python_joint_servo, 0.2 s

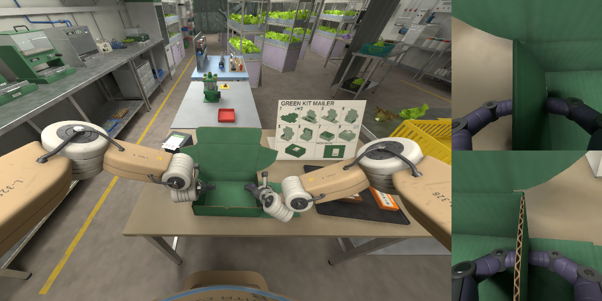R joints 79 16 -130 98 -19 -62 -121, 481 -132 8, 75 10 -66, 5 -99 -9, 0, tips 0 -7 129, 0 8 130. L joints 84 7 -119 94 -57 -43 -97, 463 109 25, 57 -2 -82, -3 -100 0, 28, tips 0 28 130, 0 -17 131. Torso joints 522. Base. Head 0 44. Camera 101 0 595, 72 0 -70, 0 -100 0
right.servo_j([1.375, 0.278, -2.274, 1.708, -0.323, -1.076, -2.118])
right.gripper.move(0.000)
right.move_thumb(0.000, -0.007, 0.129)
right.move_index(0.000, 0.008, 0.130)
left.servo_j([1.471, 0.124, -2.069, 1.643, -0.993, -0.758, -1.697])
left.gripper.move(0.028)
left.move_thumb(0.000, 0.028, 0.130)
left.move_index(0.000, -0.017, 0.131)
torso.move(0.522)
base.move(0.000, 0.000, 0.000)
head.move(0.001, 0.769)

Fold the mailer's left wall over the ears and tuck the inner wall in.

right.servo_j([1.371, 0.245, -2.341, 1.690, -0.237, -1.107, -2.133])
right.move_thumb(0.000, 0.003, 0.122)
right.move_index(0.000, -0.011, 0.118)
left.servo_j([1.466, 0.132, -2.080, 1.637, -0.973, -0.759, -1.715])
left.gripper.move(0.022)
left.move_thumb(0.000, 0.023, 0.129)
left.move_index(0.000, -0.014, 0.129)
head.move(-0.002, 0.768)
